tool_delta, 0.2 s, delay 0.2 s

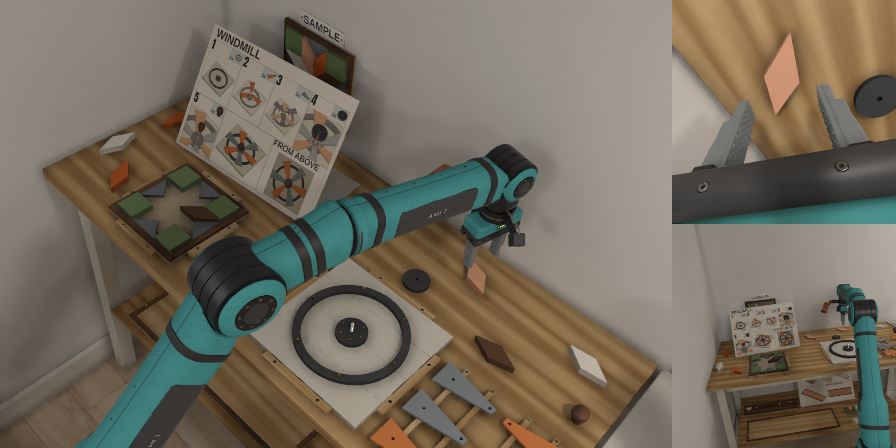R 367 1096 1008, 0 100 1, -85 0 -53, 58. Camera 1176, 5 71 70, 100 -7 0

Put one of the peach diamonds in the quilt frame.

R502498508500500500500
